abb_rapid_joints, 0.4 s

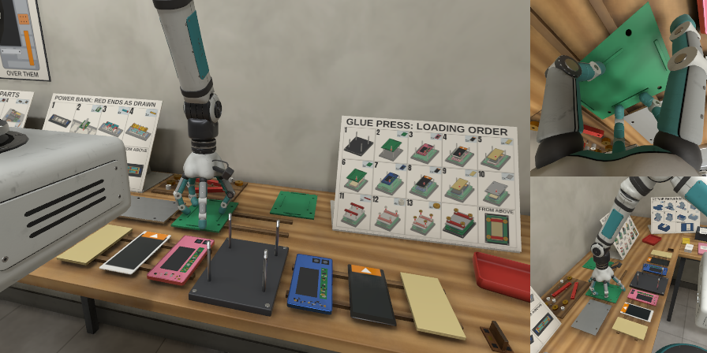R joints 1 47 103 0 29 -92, 578 -7 28, 0 0 -100, -3 100 0, 74, tips 0 -44 146, 97 -32 141, 26 37 146, -25 37 146, -101 -33 139. Torso joints 737. Base. Camera -93 -298 361, 93 19 -32, 22 -98 4
MoveAbsJ [0.8,47.5,103.4,-0.2,29.1,-92.4], vmax, fine, tool0;
g_MoveTo 73.6;
Set_thumb [0.0,-44.1,145.9];
Set_index [97.0,-31.5,141.0];
Set_middle [25.6,37.3,146.2];
Set_ring [-25.3,37.3,146.3];
Set_little [-101.1,-32.6,139.2];
Set_torso [737.1];
Set_base [0.0,0.0,0.0];

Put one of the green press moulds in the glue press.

MoveAbsJ [1.0,46.6,104.1,0.6,29.2,-93.3], vmax, fine, tool0;
g_MoveTo 58.2;
Set_thumb [0.0,-34.4,143.6];
Set_index [90.5,-29.5,144.5];
Set_middle [21.2,28.9,144.4];
Set_ring [-21.1,28.9,144.5];
Set_little [-99.3,-32.2,139.8];
Set_base [0.1,0.0,0.0];
